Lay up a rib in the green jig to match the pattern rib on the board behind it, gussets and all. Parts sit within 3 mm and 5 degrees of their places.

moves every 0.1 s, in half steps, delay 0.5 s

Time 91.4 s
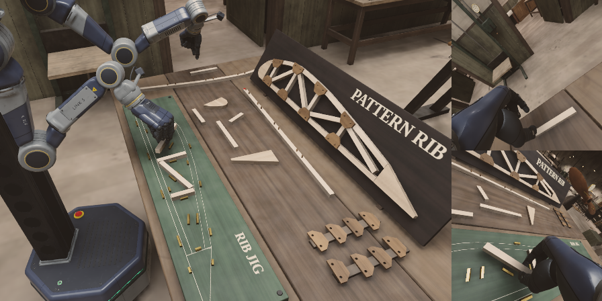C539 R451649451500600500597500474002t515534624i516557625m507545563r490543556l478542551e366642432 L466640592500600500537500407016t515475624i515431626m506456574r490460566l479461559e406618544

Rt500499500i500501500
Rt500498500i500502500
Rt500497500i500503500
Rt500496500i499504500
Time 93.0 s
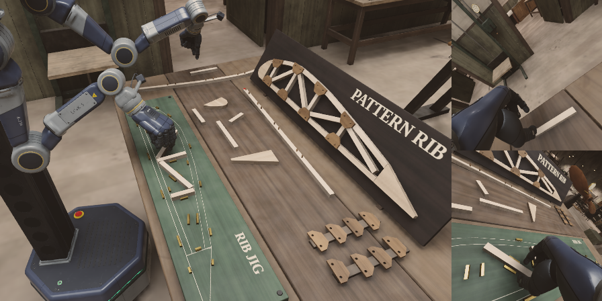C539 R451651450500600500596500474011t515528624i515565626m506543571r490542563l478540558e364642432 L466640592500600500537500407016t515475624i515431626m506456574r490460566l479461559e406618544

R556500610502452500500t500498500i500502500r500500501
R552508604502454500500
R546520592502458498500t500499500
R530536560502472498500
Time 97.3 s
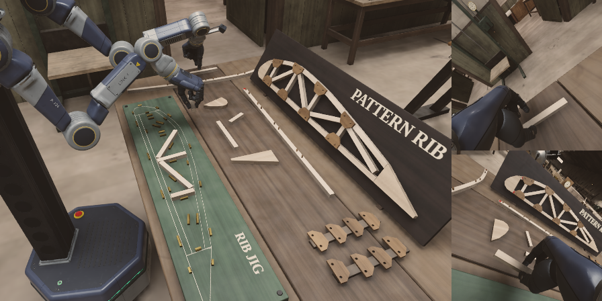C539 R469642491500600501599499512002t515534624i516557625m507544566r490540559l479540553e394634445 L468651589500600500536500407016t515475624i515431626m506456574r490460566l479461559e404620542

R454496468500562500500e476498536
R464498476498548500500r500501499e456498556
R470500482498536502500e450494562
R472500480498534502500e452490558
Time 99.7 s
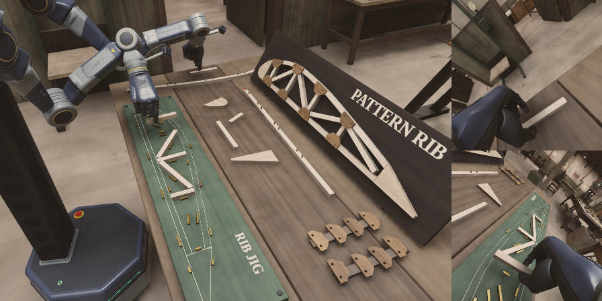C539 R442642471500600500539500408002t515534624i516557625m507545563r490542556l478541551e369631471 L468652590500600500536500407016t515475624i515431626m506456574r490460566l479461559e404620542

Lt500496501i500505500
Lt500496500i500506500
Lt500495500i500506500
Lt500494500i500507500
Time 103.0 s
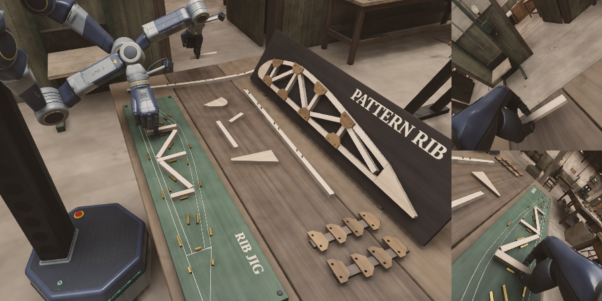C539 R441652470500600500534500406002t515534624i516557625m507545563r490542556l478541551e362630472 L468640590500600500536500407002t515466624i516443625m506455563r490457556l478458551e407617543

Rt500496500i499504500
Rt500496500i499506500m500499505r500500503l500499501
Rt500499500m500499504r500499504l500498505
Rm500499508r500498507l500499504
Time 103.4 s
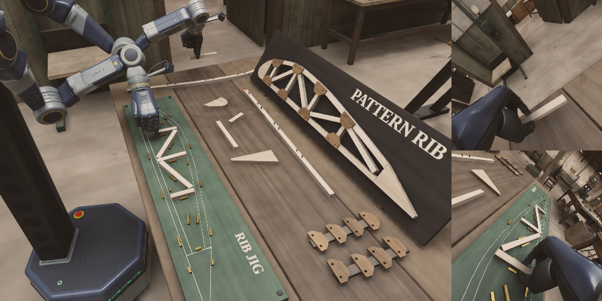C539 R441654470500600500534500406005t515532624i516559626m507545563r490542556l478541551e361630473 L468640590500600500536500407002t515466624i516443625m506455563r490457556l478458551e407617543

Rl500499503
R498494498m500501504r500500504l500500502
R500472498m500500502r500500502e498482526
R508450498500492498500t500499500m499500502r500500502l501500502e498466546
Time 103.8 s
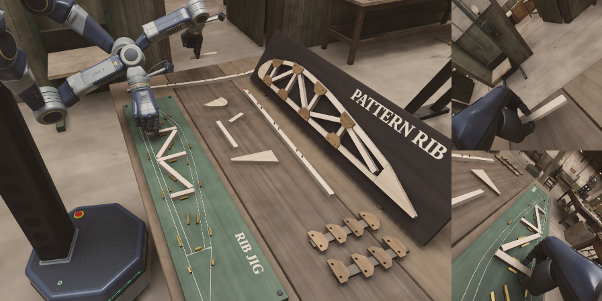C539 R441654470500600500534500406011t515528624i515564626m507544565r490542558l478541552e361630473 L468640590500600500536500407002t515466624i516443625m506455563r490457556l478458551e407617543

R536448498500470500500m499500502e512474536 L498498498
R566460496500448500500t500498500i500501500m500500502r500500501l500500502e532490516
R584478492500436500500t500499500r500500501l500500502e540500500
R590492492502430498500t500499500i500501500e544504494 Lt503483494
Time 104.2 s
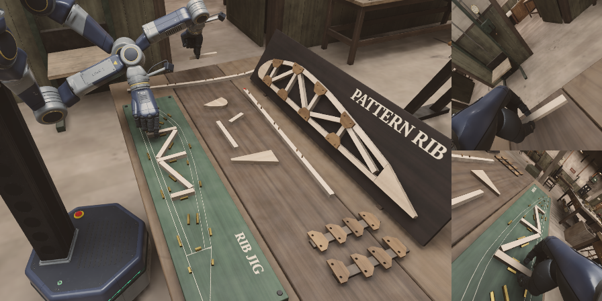C539 R441653470500600500534500406011t515529624i515566626m507544571r490541564l478540556e361630473 L468640590500600500536500407002t515466624i516443625m506455563r490457556l478458551e407617543

R592500494502428498500e548502492
R590500496500426498500t500499500i500501500
R590500496500426498500
R590500494502428498500t500498500i500501500
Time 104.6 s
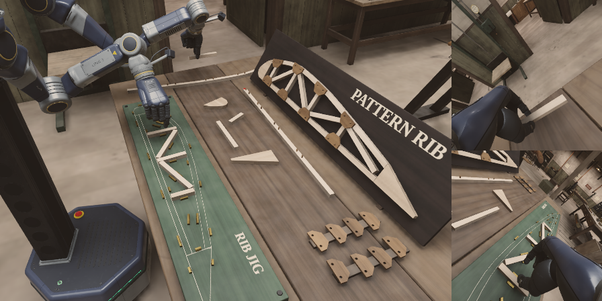C539 R449644470499600500553500415012t515528624i515566626m506543573r490540565l479540558e364625480 L468640590500600500536500407002t515466624i516443625m506455563r490457556l478458551e407617543

R592500494502428498500
R592500494502428498500i500501500
R588508494502430496500
R578520496502436496500e586468470
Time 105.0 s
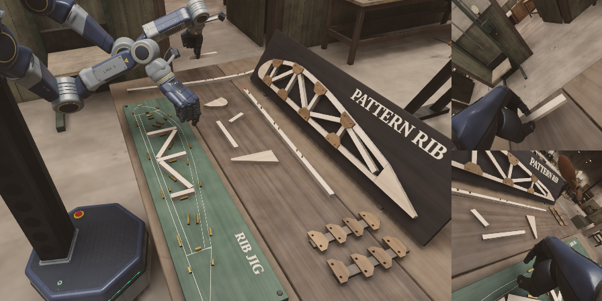C539 R469643469499600500588501453013t515527624i515567626m507543574r490540566l478539560e375625479 L468640590500600500536500407002t515466624i516443625m506455563r490457556l478458551e407617543

R550536496502458498500
R522544498502480498500
R504532500
hold
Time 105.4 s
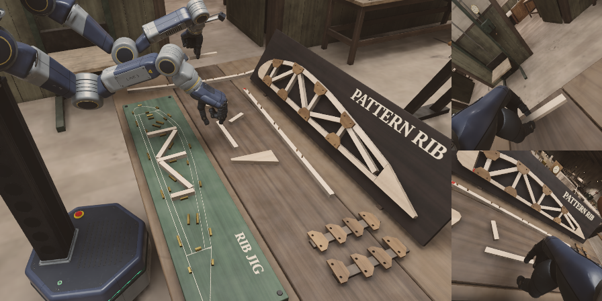C539 R491643468499600499599502512016t515525624i515568626m507543574r490540566l478539560e393620476 L468640590500600500536500407002t515466624i516443625m506455563r490457556l478458551e407617543

R498500500502500500500
R498500500
R498502500
R498514502
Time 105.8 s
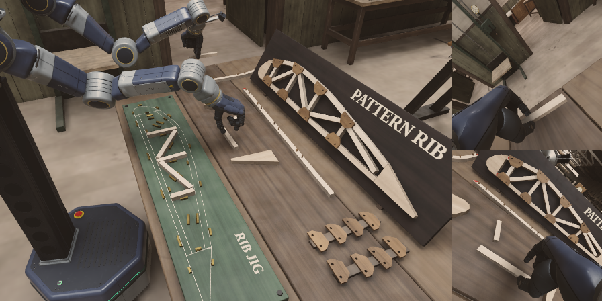C539 R501651467499600499593501538016t515525624i515569626m507543574r490540566l478539560e405617471 L468640590500600500536500407002t515466624i516443625m506455563r490457556l478458551e407617543

R498528502
R496532500
R496528498t500504500i500495500
R498516498t500505500i500494500
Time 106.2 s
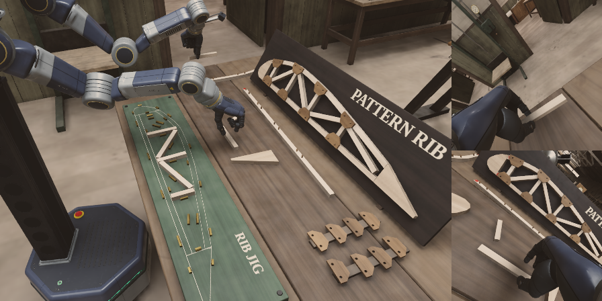C539 R501651467499600500593500538016t515525624i515569626m507543574r490540566l478539560e405617470 L468640590500600500536500407002t515466624i516443625m506455563r490457556l478458551e407617543

Ri500494500
R498498500t500504500i500494500
Rt500504500i500494500
Ri501493500
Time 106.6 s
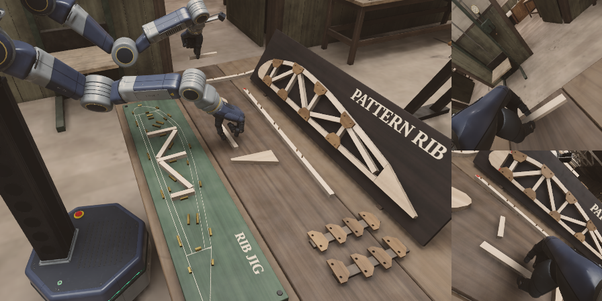C539 R501657467499600500593501538016t515525624i515569626m507543574r490540566l478539560e404619469 L468640590500600500536500407002t515466624i516443625m506455563r490457556l478458551e407617543

Rt500504500i501493500
Rt500503499i501495498
Rt501510497i502490496m500500498r500500498l501500498
Rt502516494i503484493m500500497r500500497
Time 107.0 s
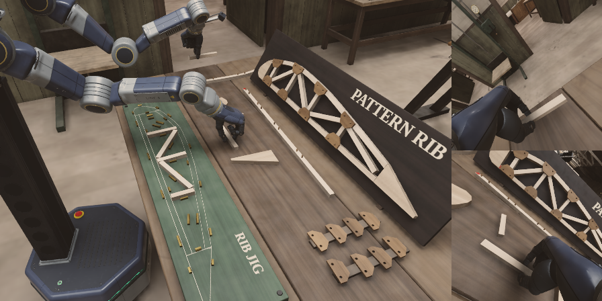C539 R501659468499600500593500538006t515531624i515561626m507543574r490540566l478539560e403619469 L468640590500600500536500407002t515466624i516443625m506455563r490457556l478458551e407617543

Rt502518494i503484493m500500497l501500497
Ri503483493m500500497r500500497
R498494498m500500497r500500497l500500498
R498474498m500500497r500500497l500500498
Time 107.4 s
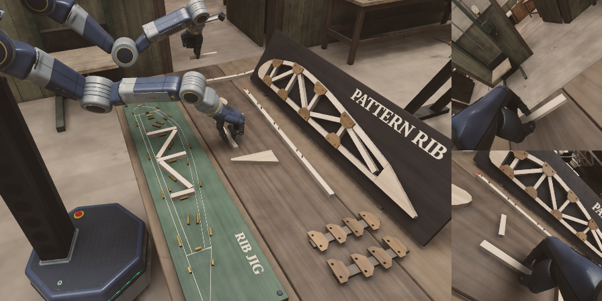C539 R501658468500600500593500538004t515532625i516557627m507543574r490540566l478539560e403619469 L468640590500600500536500407002t515466624i516443625m506455563r490457556l478458551e407617543

R498448496i500483493m500500497r500500497l500500498 L498498496
R496430484e516478512 L494498486500502498500
R490428464500502500500t504517495m500500497r500501497l500501498e520478508 L488498472500506500500
R482448430500506500500e516492494 L482500452500510500500
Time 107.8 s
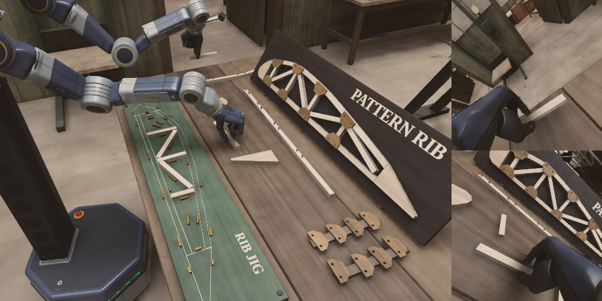C539 R501659468499600500593500538002t515533624i518557626m507543571r490540563l479540557e403619469 L468640590500600500536500407002t515466624i516443625m506455563r490457556l478458551e407617543

R476476398500510500500t504517494m500500497l500501498e514506478 L478500434500514500500
R472492382500510500500m500501498r499501498l500501498e514510470 L472500410500520500500
R472496380500510500500e518506466 L466500390500524500500e456534444
R472496380500512502500e522504464 L462502382500526500500e452530422
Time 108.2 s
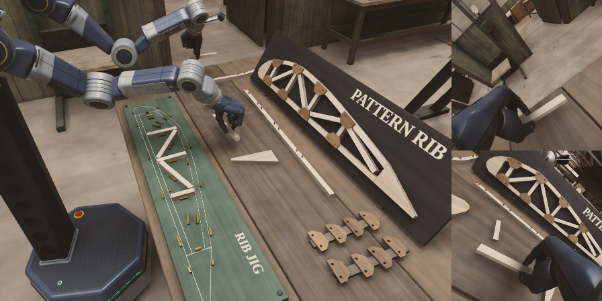C539 R501647465500600500593500538002t514533624i516556625m507543567r490540559l479540554e405617470 L467640588500600500535500406002t515466624i516443625m506455563r490457556l478458551e406618542

R472496382500512502500m500501499r500502499e526500460 L460502384500526500500e450522414
R472496382500510500500e528498458 L460502384500526502500e448516416
R472496384500510500500 L462504384500526502500e446510420
R472496384500510500500 L462504384500526502500e444504424
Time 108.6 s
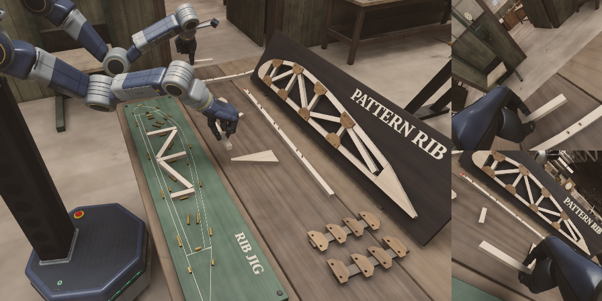C539 R496642444500600500595500531002t515533624i516557626m507544564r490541557l478541552e408617467 L462640572501600500523500403002t515466624i516443625m506455563r490457556l478458551e400624537

R474496384500510500500 L462502384500526500500e442498428
R474494386500512500500 L462500384498526500500e440492430
R474494392498512500500 L460502384498526502500e438486430
R478496414498508500500 L462502384500526502500e436478430
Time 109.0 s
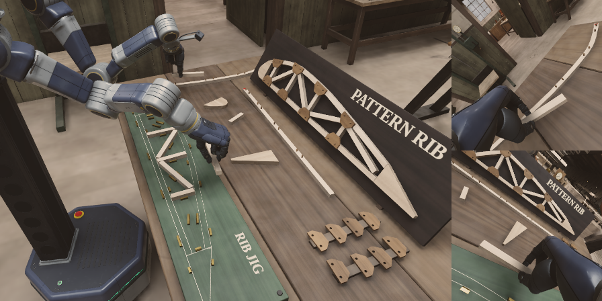C539 R490642418500600500597500523003t515533624i516557626m507545563r490543556l478541551e413618459 L454641546501600500503500400002t515466624i516443625m506455563r490457556l478458551e388630519

R482496438500506500500 L462502384500526500500e432472432
R488496460 L462502384498526500500e432466436
R492496474498502500500 L464508394500524502500e444474456
L474524428500518502500e464492486
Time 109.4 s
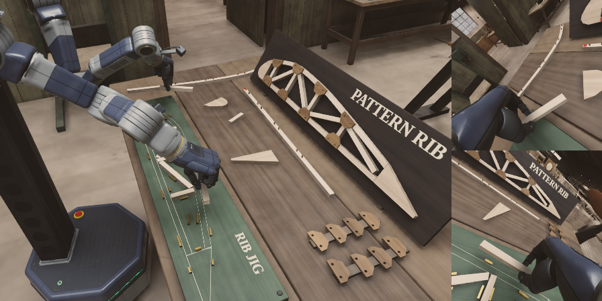C539 R485641396500600501599500516003t515533624i516557626m507545563r490543556l478541551e419616447 L447642524501600500485500401002t515466624i516443625m506455563r490457556l478458551e375630504

R498498498 L486536464
R498498504 L494526488498502500500
hold
L498500502
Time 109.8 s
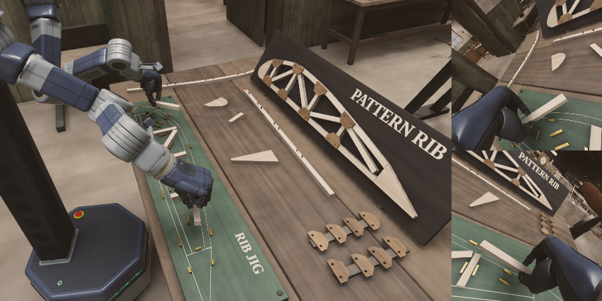C539 R481641380500600501599500511003t515533624i516557626m507545563r490543556l478541551e423613438 L439642499500600500466500406002t515466624i516443625m506455563r490457556l478458551e360625490

hold
hold
hold
R498498504 L498498504
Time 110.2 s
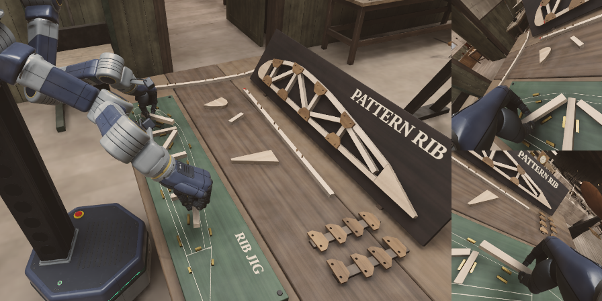C539 R481640379500600500599500511003t515533624i516557626m507545563r490543556l478541551e423613437 L435648488500600500459500409002t515466624i516443625m506455563r490457556l478458551e354624489

R498496506 L498498506
R498496504
hold
hold
R494514496500502500500 L492502504
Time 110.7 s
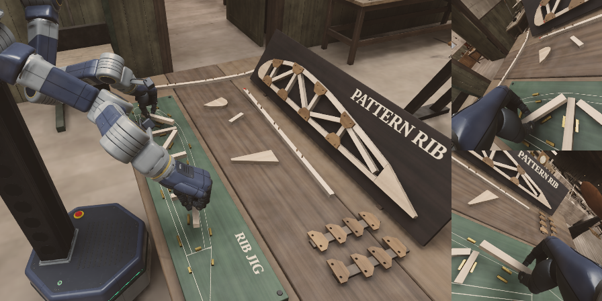C539 R481640379500600500599500511003t515533624i516557626m507545563r490543556l478541551e423613437 L435648488500600500459500409002t515466624i516443625m506455563r490457556l478458551e354624489

R488530490 L486506508
R486536488500502498500 L486512508500498498500
R488532490500502498500 L492514502
R492518496500502500500 L502512500500500500500
L508510498
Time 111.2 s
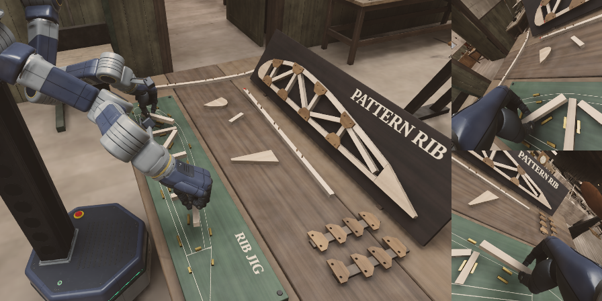C539 R481640379500600500599500511003t515533624i516557626m507545563r490543556l478541551e423613437 L435648488500600500459500409002t515466624i516443625m506455563r490457556l478458551e354624489

L506510498
L500512500t501488496i502513495
L498508502t501496499i501504499
Lt500501500i500499500
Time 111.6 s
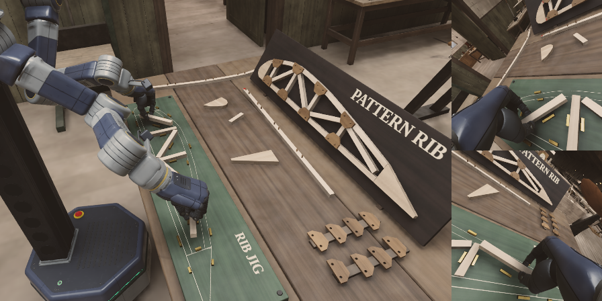C539 R479647376500600500600500509003t515533624i516557626m507545563r490543556l478541551e420616436 L433651489501600500460500409002t515466624i516443625m506455563r490457556l478458551e352626491

R498498502 Lt500502500i500498500
Lt500503500i499497500
Lt500504500i499496500
Lt500504500i499494500m500502503r500502504l500502504
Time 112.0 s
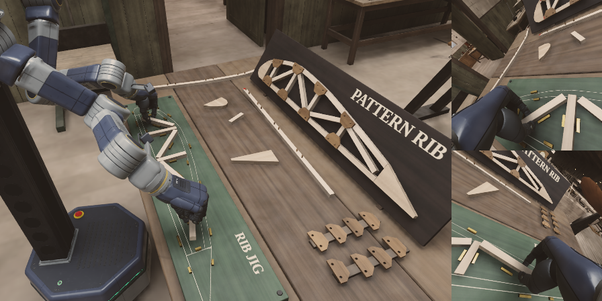C539 R478648376500600500600500509003t515533624i516557626m507545563r490543556l478541551e420617436 L435653489500600500459500409003t515466624i516443625m506455563r490457556l478458551e353626491

Lt500501500m500501504l500501503
Lm500501507r500502507l501502506
Lr500500504l500500503
L498496502r500500504l500500503
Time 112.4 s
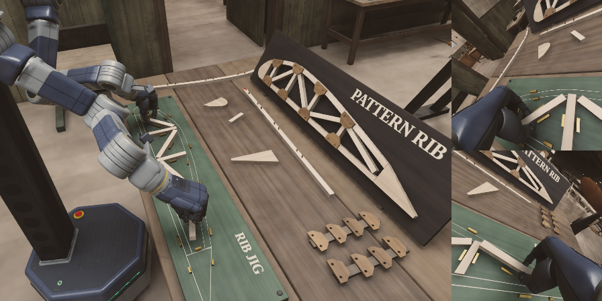C539 R478648376500600500600500509003t515533624i516557626m507545563r490543556l478541551e420617436 L435654489500600500459500409007t515469624i516441626m506455563r490457556l478458551e353626491

L500472502500502500500m500500502r500500502l500500502
L508446504500508500500t500501500m500500502r500500502
L540446510500530500500m500500502r500500502
L574460516500552500500i500499500m500500502l501500501e536492494
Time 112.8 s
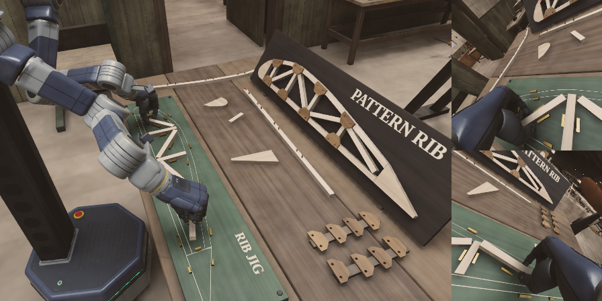C539 R478648376500600500600500509003t515533624i516557626m507545563r490543556l478541551e420617436 L435654489500600500459500409011t515472624i515435626m506456567r490459560l478460555e353626491

L594476522500566500500t500501500m500500502r500501501e542496500
L600490524500572498500t500501500m500500502e548500508
L602496524500574498500l500501501
L602496522498574498500t500501500i500499500
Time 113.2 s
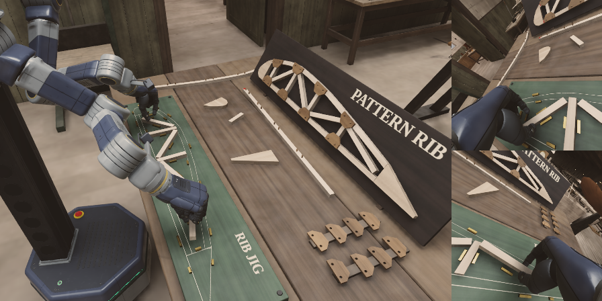C539 R478648376500600500600500509003t515533624i516557626m507545563r490543556l478541551e420617436 L435649489500600500458500409011t515472624i515434626m507457571r490459564l478460558e355625490

L602496522498576498500
L604496522498576498500t500501500
L604496522498574498500t500501500
L604496522498574498500t500502500i500499499e604452532
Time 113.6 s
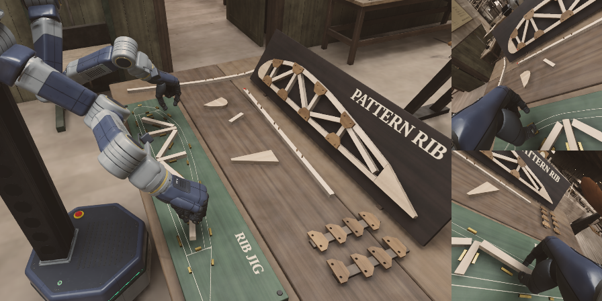C539 R478648376500600500600500509003t515533624i516557626m507545563r490543556l478541551e420617436 L455642493499600500422499438013t515473624i515433626m507457573r490460566l479460559e364624489

L602496524498574496500e610440546
L598494522498570496500i500499500e612430562
L582494520498558498500
L562496516496546498500
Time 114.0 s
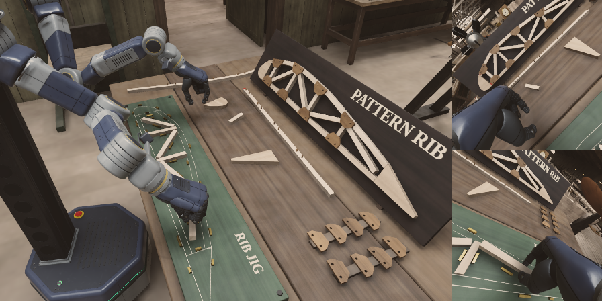C539 R478648376500600500600500509003t515533624i516557626m507545563r490543556l478541551e420617436 L477641497498600500401498489014t515474624i515432626m507457574r490460566l479461560e381620492

L538496510496532498500
L522496506498518498500
L508498502500508498500
hold
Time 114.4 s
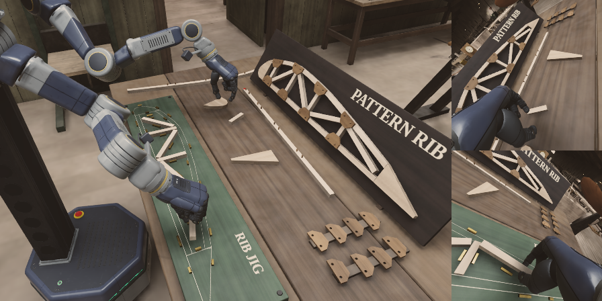C539 R478648376500600500600500509003t515533624i516557626m507545563r490543556l478541551e420617436 L500641501499600501409499542016t515475624i515432625m507457574r490460566l479461560e404608502

hold
hold
hold
hold
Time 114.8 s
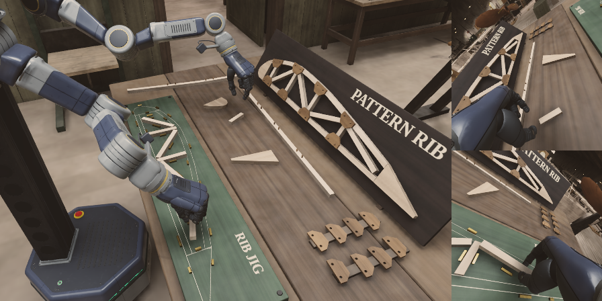C539 R478648376500600500600500509003t515533624i516557626m507545563r490543556l478541551e420617436 L510640504499600500423499563017t515476624i515431625m507457574r490460566l479461560e416597513

L496498500
hold
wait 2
R498502496500502500500 L496512498500502500500
R496506490500504500500 L496524494
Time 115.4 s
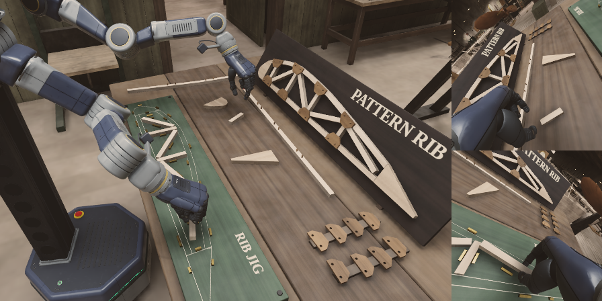C539 R478648376500600500600500509003t515533624i516557626m507545563r490543556l478541551e420617436 L511640503500600500423500564017t515476624i515431625m507457574r490460566l479461560e417596513

R496510492500504500500 L496536492498502500500
R498512498 L496542490
R498510506 L496538492500502500500
R496506512 L496524494
R496508510 L496510498
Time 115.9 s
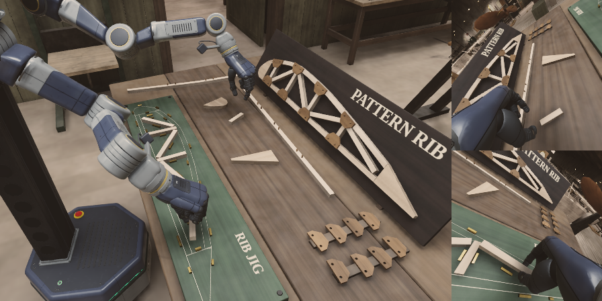C539 R478649376500600500600500508003t515533624i516557626m507545563r490543556l478541551e420617436 L511641503500600500424500564017t515476624i515431625m507457574r490460566l479461560e417597513

R498512506t501513496i502487495
R498508502t501504499i501496499
Rt500499500i500501500
Rt500498500i500502500
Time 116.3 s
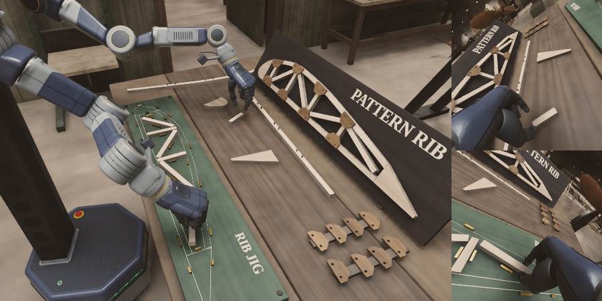C539 R478651375500600500600500506003t515533624i516557626m507545563r490543556l478541551e419617436 L510649501499600499424500565017t515476624i515431625m507457574r490460566l479461560e416598515

Rt500497500i500503500
Rt500496500i499504500
Rt500496500i499506499m500498503r500498504l500500503
R498498502t500499500m500499503l500499503
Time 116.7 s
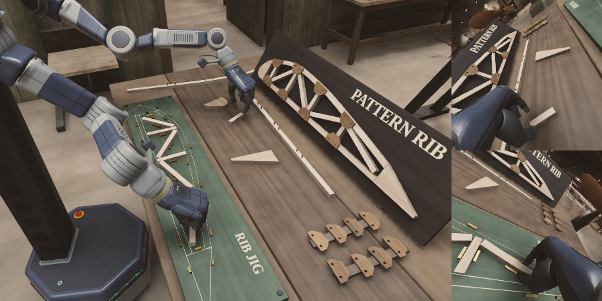C539 R478654376500600500600500506003t515533624i516557626m507545563r490543556l478541551e418619437 L510651500499600500425500566017t515476624i515431625m507457574r490460566l479461560e416599515

Ri500503500m500499507r500498507l501498506
Rm500500504r500500504l500499503
R498496502r500500504l500500503
R498482502m499499504r500500502l500500502
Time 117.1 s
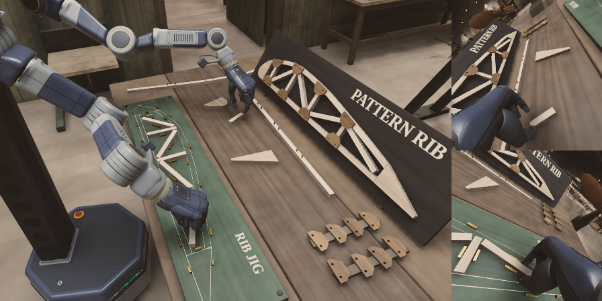C539 R478654376500600500600500506008t515530624i516561626m507545563r490543556l478541551e418619437 L510651500499600500425500566017t515476624i515431625m507457574r490460566l479461560e416599515

R498466502r500500502
R498452500r500500502
R496446502m500500502l501500501e520478500
R496452502m500501502r500499501
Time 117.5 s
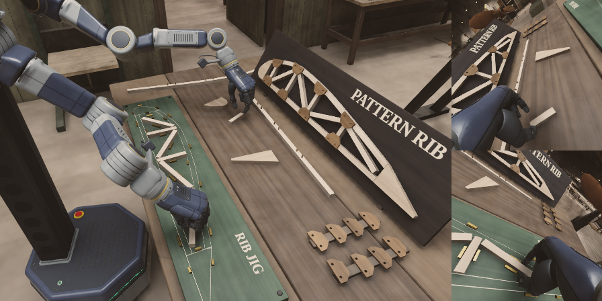C539 R478654376500600500600500506011t515528624i515566625m507544569r490541562l478540556e418619437 L510651500499600500425500566017t515476624i515431625m507457574r490460566l479461560e416599515

R498466502
R498480500l500499501
hold
hold
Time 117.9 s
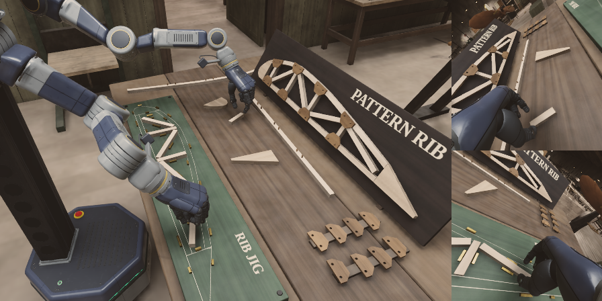C539 R478648376500600500600500506010t515529624i515566626m506542572r490541565l478540558e420617436 L510651500499600500425500566017t515476624i515431625m507457574r490460566l479461560e416599515

hold
L496514502500500498500
L496530502
L496534504
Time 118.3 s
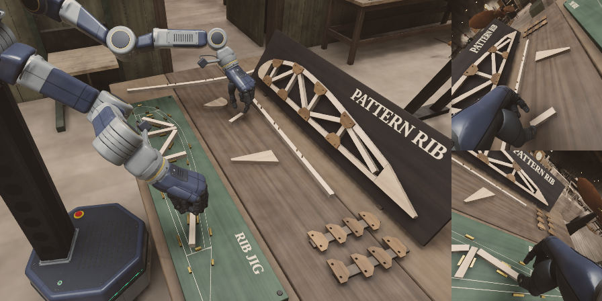C539 R478640376500600500600500506011t515529624i515566626m506543574r490540566l479539559e423614436 L510651500499600500425500566017t515476624i515431625m507457574r490460566l479461560e416599515

L496526504t500496500i500504500
L496514502t500495500i500505500
Li500505500
Lt500496500i500506500
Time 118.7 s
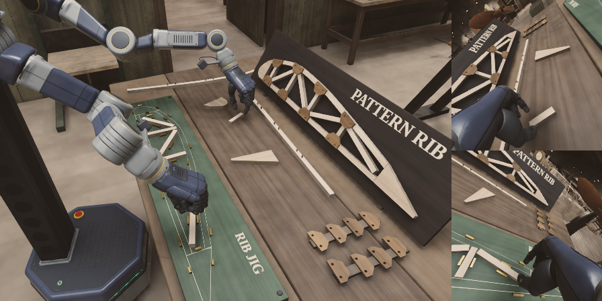C539 R478640376500600500600500506011t515529624i515566626m506543574r490540566l479539560e423614436 L510654500500600500425500566017t515476624i515431625m507457574r490460566l479461560e416599515

R498498502 Lt500496500i500506500
Li500506500
Lt500496500i501506500
Lt500496500
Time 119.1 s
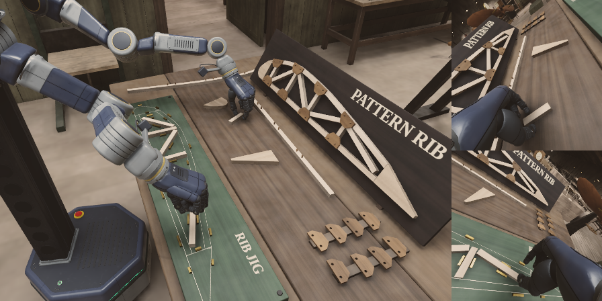C539 R478640376500600500600500506011t515529624i515566626m506543574r490540566l479539560e423614436 L510659500500600500425500566011t515472624i515435626m507457574r490460566l479461560e416600517

Lt501495499i501507498l500500499
Lt501489496i502512495m500500497r500500497l501500498
L496494502t502483494i503517493l501500497
L496474502m500500497r500500497
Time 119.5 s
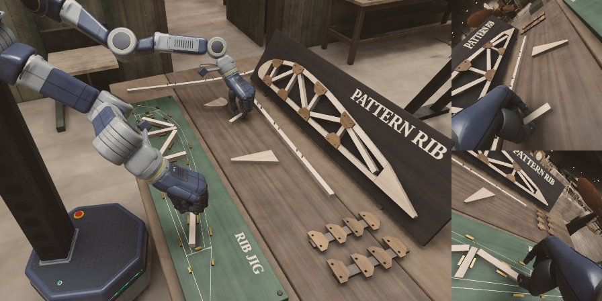C539 R478640376500600500600500506011t515529624i515566626m506543574r490540566l479539560e423614436 L510658500500600500425500566005t515468624i516440626m507457574r490460566l479461560e416600517

L494448502t502482494i503517493m500500497r500500497l501500497
L478428502500504500500m500500497r500500497
L456426500500508500500m500500497r500500497l501499498e482508462
L424454498500514500500m500500497r500500497l500500498e462532454
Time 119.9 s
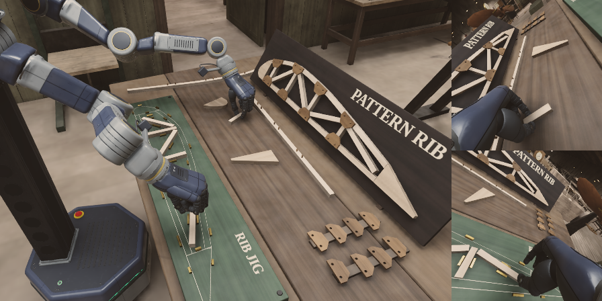C539 R478640376500600500600500506011t515529624i515566626m506543574r490540566l479539560e423614436 L510658500500600500425500566002t515467624i516443625m507457573r490460564l479461558e416600516

L394484498500518502500e444554458
L380498500500522502500m500500497r500499497l500500498e434562468
L376500500500524502500e432558478
L374502500500524502500m500500497l500499499e432556486
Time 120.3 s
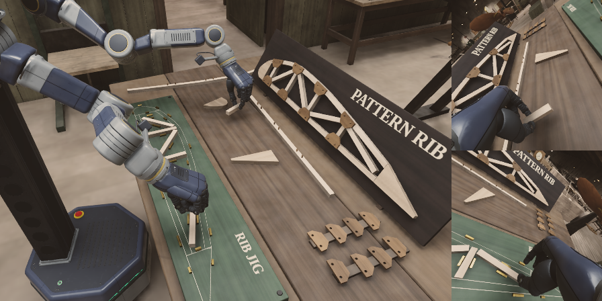C539 R478640376500600500600500506011t515529624i515566626m506543574r490540566l479539560e423614436 L508647500501600500426500567002t515467624i516443625m507457569r490460561l479461555e414601513

L374502500500524504500e432552492
L374502500500524504500m500499498r499499499l500499499e432548500
L374502498500524502500e430546506
L376502498498522502500e428544512
